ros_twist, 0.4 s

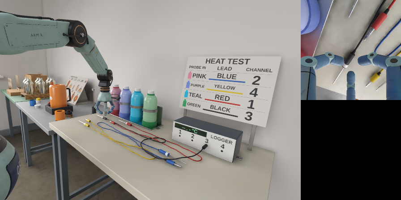R 503 400 34, 0 -1 -100, -99 -15 0, 32, tips 0 -24 132, 21 12 132, -21 12 133. Base. Camera 97 -516 345, 63 75 -20, 77 -64 6

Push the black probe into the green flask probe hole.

twist: {linear: {x: -0.007, y: -0.003, z: -0.060}, angular: {x: 0.00, y: 0.00, z: 0.00}}
gripper: {position: 0.032}
thumb: {thumb_x: 0.000, thumb_y: 0.000, thumb_z: 0.000}
index: {index_x: 0.000, index_y: 0.000, index_z: 0.000}
middle: {middle_x: 0.000, middle_y: 0.000, middle_z: 0.000}
cmd_vel: {linear: {x: 0.000, y: 0.000}, angular: {z: 0.000}}
